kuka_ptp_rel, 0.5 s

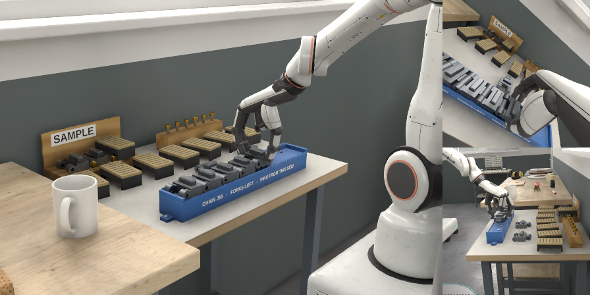R joints 20 -8 131 24 28 -52, 530 -103 84, 1 0 -100, 100 0 1, 54, tips 21 28 176, 34 103 178, 9 104 178, -14 61 79, -31 60 72. Torso joints 430. Base. Camera -289 966 538, 63 -71 -32, -75 -67 2

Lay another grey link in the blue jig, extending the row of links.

PTP_REL {A1 -0.07, A2 0.48, A3 0.19, A4 0.91, A5 -0.70, A6 -0.57}
GRIP(40.7)
SET_thumb({thumb_x -2.2, thumb_y -23.3, thumb_z 5.3})
SET_index({index_x 1.2, index_y 12.2, index_z 2.2})
SET_middle({middle_x 0.5, middle_y 11.2, middle_z 3.0})
